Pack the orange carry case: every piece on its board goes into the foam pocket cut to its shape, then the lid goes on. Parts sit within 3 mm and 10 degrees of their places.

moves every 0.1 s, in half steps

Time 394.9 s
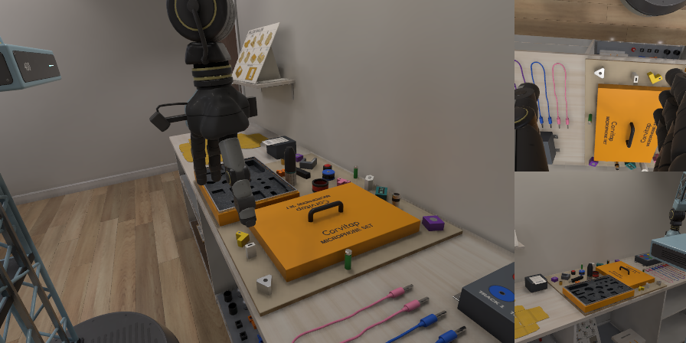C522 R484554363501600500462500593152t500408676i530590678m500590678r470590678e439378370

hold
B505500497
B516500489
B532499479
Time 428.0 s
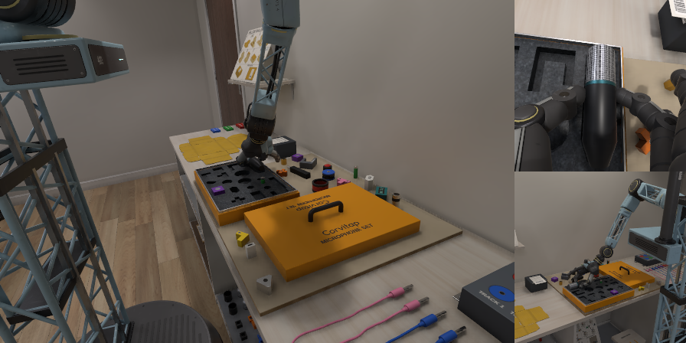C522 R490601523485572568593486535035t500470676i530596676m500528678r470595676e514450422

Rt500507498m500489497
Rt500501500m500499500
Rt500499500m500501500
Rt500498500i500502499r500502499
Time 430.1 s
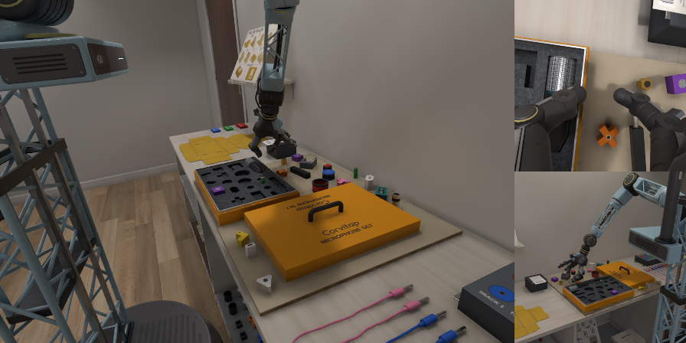C522 R505595535489590541590491543033t500470676i530624657m500527678r470621661e511442436

R565504567449494482500t500503499i500500501m500496499e464496644
R563508567451494482500t500507498i500495504m500490497r500498501e459514648
R554518554459494484500t500501500i500499500m500498500r500501499e460532628
R544530540471496487500t500499501i500502498m500503502r500503497e466544596
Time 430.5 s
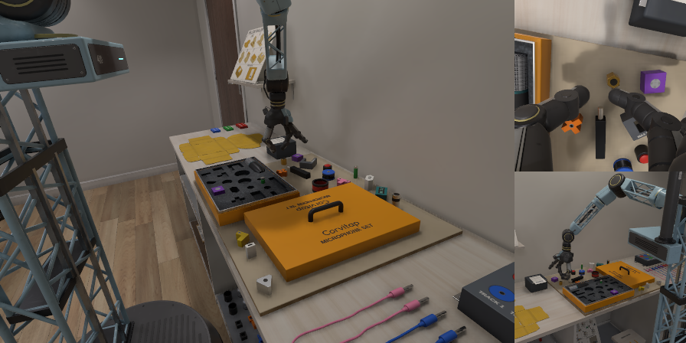C522 R518597547498600508587498549023t500474674i530621660m500520676r470620661e504446462

R527538525486498491500m500506502r500505496e477540561
R510536510t500498501r500505496
R502520502r500503497
Rr500501499
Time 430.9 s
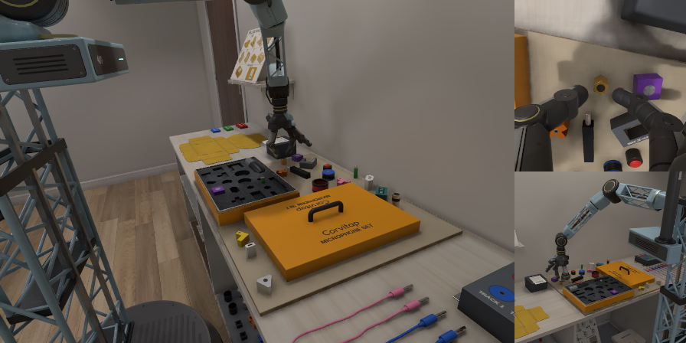C522 R521604550501600502587498550031t500472676i530625657m500526678r470624658e501453470

R502500500
Rr500503497
Rr500503498
hold
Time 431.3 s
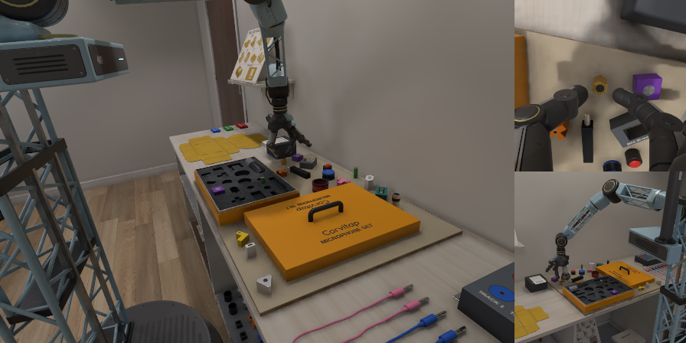C522 R521604550502600502587498550031t500472676i530625656m500526678r470623659e501452470

R500508500498500500500r500501499
R502520498t500501500
R502530496
R500530496t500503499i500497503m500496499r500497503
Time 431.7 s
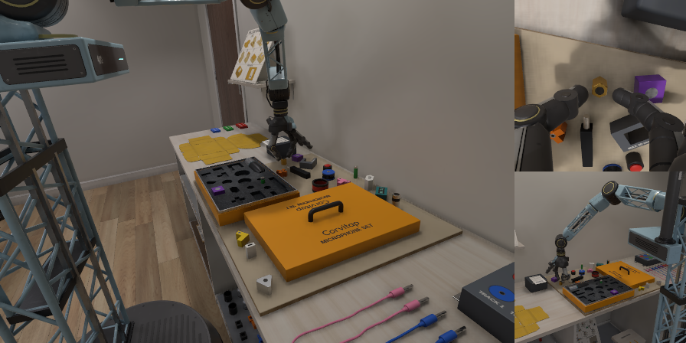C522 R522608550502600501587498550030t500472676i530625656m500526678r470625657e501456471

R498522498t500501500i500500501m500499500r500499500
Rt500505500m500496500r500500499
Rm500496500
Rt500504500m500496500
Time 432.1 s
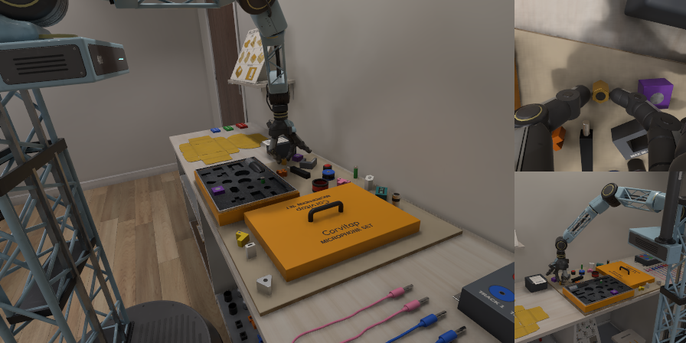C522 R522611550502600501587498550023t500476676i530624658m500523678r470620661e501458471

Rt500505500i500501499m500496500
Rm500496500
Rt500501500m500499500
Rt500501499i500499501m500497499r500503497
R500486498i500498502r500501499
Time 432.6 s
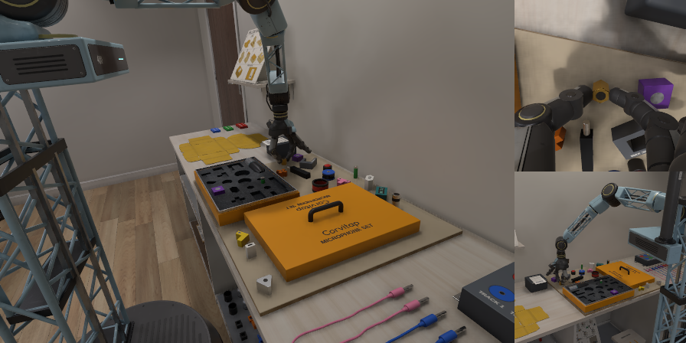C522 R522611550502600501587498550019t500478676i530623659m500521678r470619662e501458471

R500466496t500503499i500497503m500495499r500501499
R493446486500504500500i500497503r500501499
R485436469500508500500e505426476
R474438445500520500500e503412472
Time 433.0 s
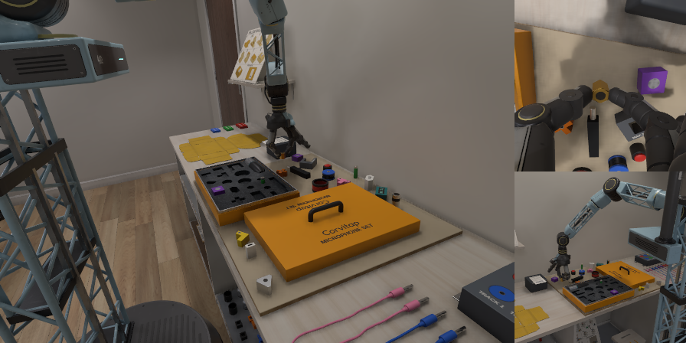C522 R520601546502600501588497547018t500478676i530619662m500520678r470616665e502447468

R465448424500534502500e499406468
R456464406500546502500i500499501r500503498e491408476
R451476396500554502500e483412485
R447486388498558502500
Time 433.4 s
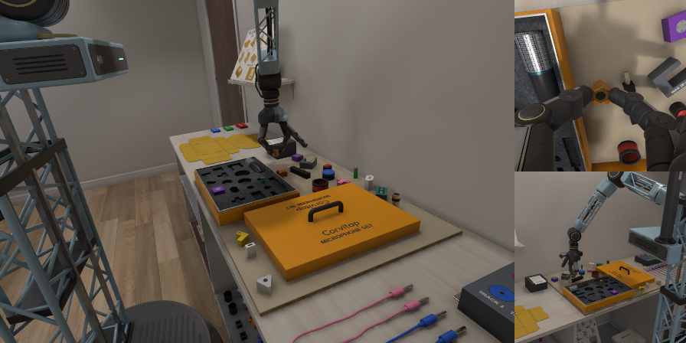C522 R512593531503600502597497522018t500478676i530619662m500520678r470616664e500427463

R447492386498558502500
R447496388498556502500
R445500388498556502500e454442546
R452500402498550500500e445452565
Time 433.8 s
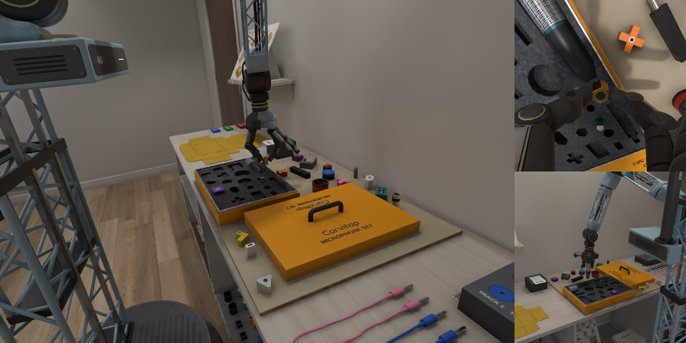C522 R499592503502600501597499474018t500478676i530618663m500520678r470618663e492412468

R463498424498540500500e449470564
R469500435498532500500e451484564
R471502437498530500500e445492573
R463504430498528500500
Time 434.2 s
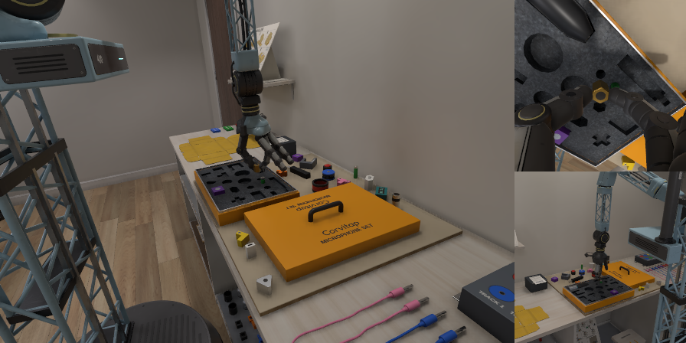C522 R493591490502600500588499452018t500478676i530618663m500520678r470618663e479407484

R463504424498528500500
R473510443498518500500
R489520468
R496516490
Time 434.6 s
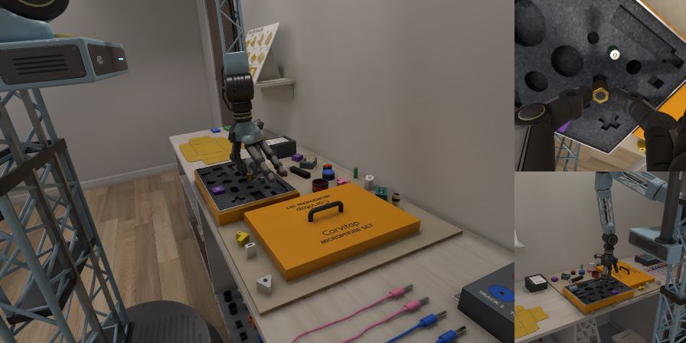C522 R486594476501600500578499438018t500478676i530618663m500520678r470618663e472411495

R498506498
hold
hold
R500508500500500498500
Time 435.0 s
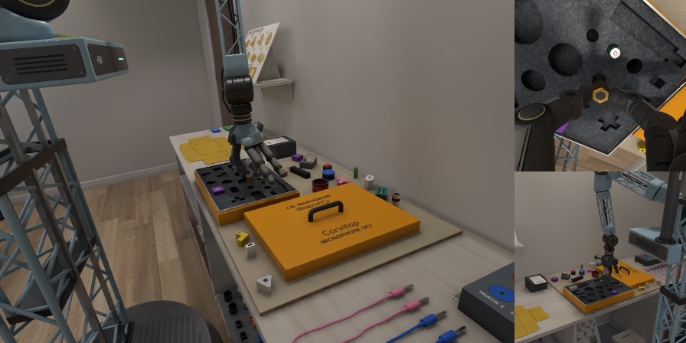C522 R486595476501600499579498438018t500478676i530618663m500520678r470618663e472412496

R498516500498500496500
R498520500498500496500
R500522498500500496500t500502500m500497499
R500522498t500501500m500499500
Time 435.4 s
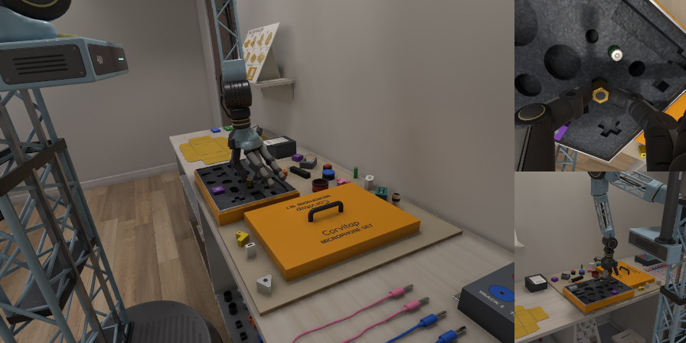C522 R486599476504600499579496438018t500478676i530618663m500520678r470618663e467418504

R500518500t500499500m500501500
R500510500
R500504500t500499500m500501500
R500502500t500499500m500502500
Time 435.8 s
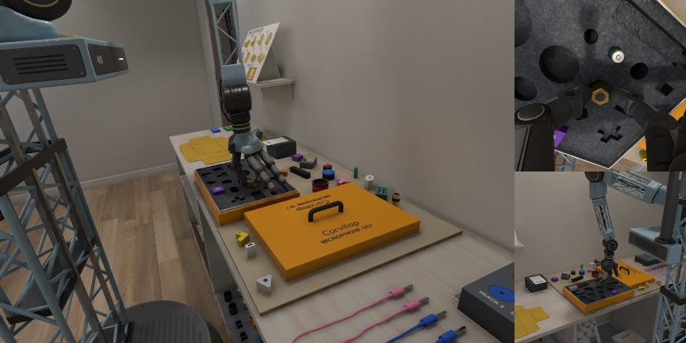C522 R486602476504600499579496438021t500477676i530618663m500521679r470618663e467422506

Rt500497500m500503500
hold
hold
hold
